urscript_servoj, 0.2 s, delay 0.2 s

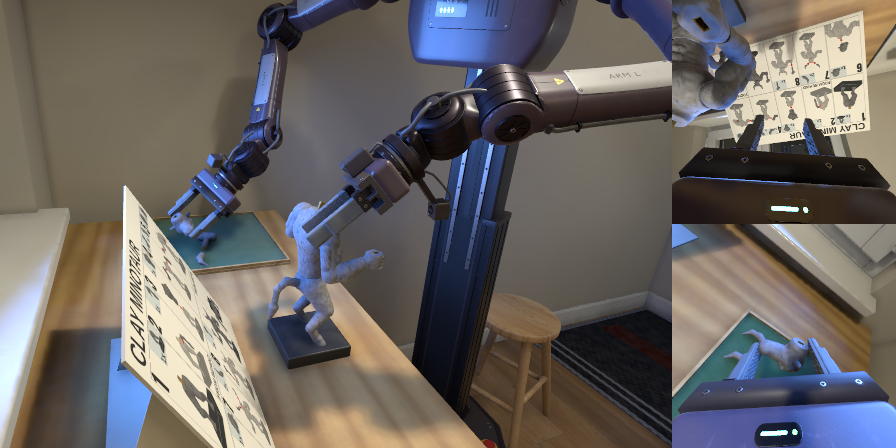R joints 21 67 -84 86 24 -33 59, 449 -456 88, 69 -27 -67, 6 -90 44, 67. L joints 45 40 -70 95 -23 -29 55, 594 38 260, 61 -44 -66, 69 70 18, 56. Torso joints 945. Base. Camera 1006 368 474, -76 -55 -36, -61 79 8
servoj([0.3609, 1.1662, -1.4691, 1.5025, 0.4248, -0.5732, 1.0231]) # right
rq_move(100) # right
servoj([0.7916, 0.6948, -1.2232, 1.6610, -0.4005, -0.5024, 0.9604]) # left
rq_move(124) # left
set_torso([0.945])
set_base([0.000, 0.000, 0.0000])

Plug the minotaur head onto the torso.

servoj([0.3892, 1.2034, -1.3530, 1.6833, 0.2546, -0.5257, 1.2284]) # right
rq_move(122) # right
servoj([0.7914, 0.6943, -1.2229, 1.6618, -0.4009, -0.5040, 0.9618]) # left
